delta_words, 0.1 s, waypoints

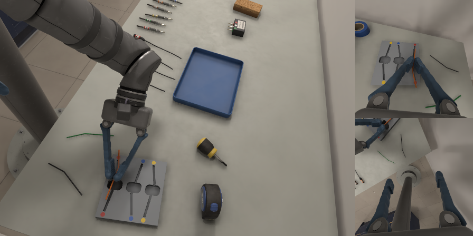R -313 340 210, 0 100 0, -60 0 -80, 124. L -87 528 187, -17 66 -73, -97 0 22, 2. Camera 569, 9 83 55, 99 -10 0

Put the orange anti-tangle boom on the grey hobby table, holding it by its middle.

L right 9 up 1 away 77 tipaway 0 open 1
